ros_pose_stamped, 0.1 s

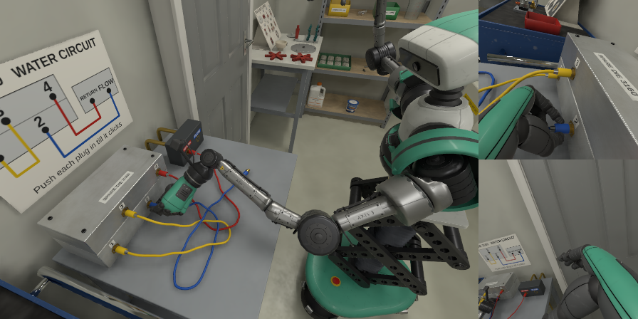R 445 -248 471, 24 82 -52, 97 -16 18, 96, tips 15 -12 123, 21 106 124, 4 106 125, -13 107 122, -28 104 102. L 724 450 41, 75 15 -65, 23 -97 5, 1, tips 6 -35 123, 16 -57 125, 6 -45 63, -10 -43 57, -22 -41 51. Base. Camera 325 718 603, 31 -66 -68, -91 -41 -1
right_pose: {position: {x: 0.4455, y: -0.2478, z: 0.4706}, orientation: {x: -0.637, y: -0.596, z: -0.420, w: 0.249}}
right_gripper: {position: 0.0960}
right_thumb: {thumb_x: 0.0150, thumb_y: -0.0120, thumb_z: 0.1231}
right_index: {index_x: 0.0211, index_y: 0.1056, index_z: 0.1242}
right_middle: {middle_x: 0.0040, middle_y: 0.1062, middle_z: 0.1253}
right_ring: {ring_x: -0.0125, ring_y: 0.1067, ring_z: 0.1216}
right_little: {little_x: -0.0281, little_y: 0.1044, little_z: 0.1022}
left_pose: {position: {x: 0.7239, y: 0.4504, z: 0.0412}, orientation: {x: -0.900, y: -0.118, z: -0.419, w: 0.027}}
left_gripper: {position: 0.0013}
left_thumb: {thumb_x: 0.0064, thumb_y: -0.0348, thumb_z: 0.1232}
left_index: {index_x: 0.0159, index_y: -0.0573, index_z: 0.1253}
left_middle: {middle_x: 0.0062, middle_y: -0.0449, middle_z: 0.0634}
left_ring: {ring_x: -0.0101, ring_y: -0.0428, ring_z: 0.0572}
left_little: {little_x: -0.0218, little_y: -0.0409, little_z: 0.0515}
base: {forward: 0.0000, left: 0.0000, turn_left: 0.000}

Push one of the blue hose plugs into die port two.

right_pose: {position: {x: 0.4455, y: -0.2481, z: 0.4705}, orientation: {x: -0.637, y: -0.596, z: -0.420, w: 0.250}}
left_pose: {position: {x: 0.7228, y: 0.4492, z: 0.0451}, orientation: {x: -0.901, y: -0.117, z: -0.418, w: 0.025}}
left_gripper: {position: 0.0167}
left_thumb: {thumb_x: 0.0156, thumb_y: -0.0221, thumb_z: 0.1242}
left_index: {index_x: 0.0152, index_y: -0.0713, index_z: 0.1253}
left_middle: {middle_x: 0.0062, middle_y: -0.0435, middle_z: 0.0701}
left_ring: {ring_x: -0.0102, ring_y: -0.0409, ring_z: 0.0634}
left_little: {little_x: -0.0207, little_y: -0.0389, little_z: 0.0586}
